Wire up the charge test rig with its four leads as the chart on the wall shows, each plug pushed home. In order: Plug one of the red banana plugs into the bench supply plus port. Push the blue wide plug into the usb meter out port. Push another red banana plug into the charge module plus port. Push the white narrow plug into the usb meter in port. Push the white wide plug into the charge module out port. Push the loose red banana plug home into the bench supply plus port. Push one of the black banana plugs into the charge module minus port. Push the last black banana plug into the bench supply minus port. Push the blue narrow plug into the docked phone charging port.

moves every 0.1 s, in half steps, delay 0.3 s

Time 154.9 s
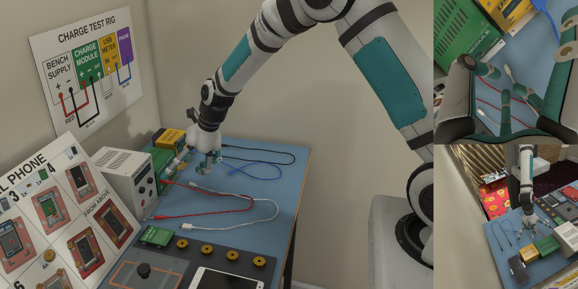C530 R480646470469594515584534457030t500474633i612464629m513518632r487518632l388463630e556520398

Rt500502500m499499500r500499500l497499497
R501506498t500506498i497501503m498497498r502497498l499500499
R498530499500502500500t500501501i501500499m501501501r499501501l496499496
R494554501500504500500l496499496
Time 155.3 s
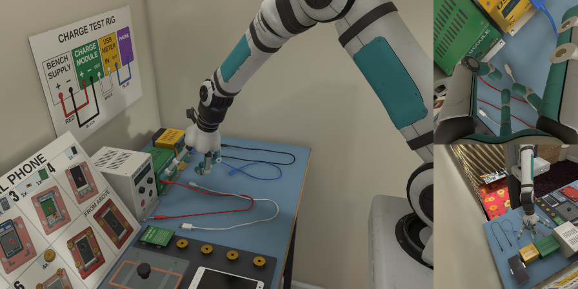C530 R480646470470594516583534456027t500476631i612464630m512516631r488516631l390464632e555519398

R493560500499506502500t500498502l496499496
R493552500499506502500
R498540499i502499498
R501528498i502499498
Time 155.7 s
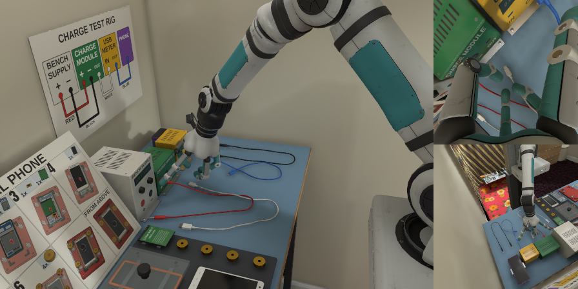C530 R479652470470594516583534455026t500479632i610464631m512516632r488517632l390465632e553523400

R504514498
R504504498
hold
hold
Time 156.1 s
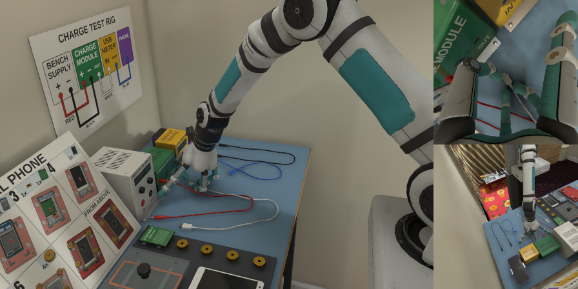C530 R478662471471594516581534452028t500478633i608465633m513517633r487517632l391465632e549528404

R504502498
R504506498
R504508498
R501510498m500501500
R501510498
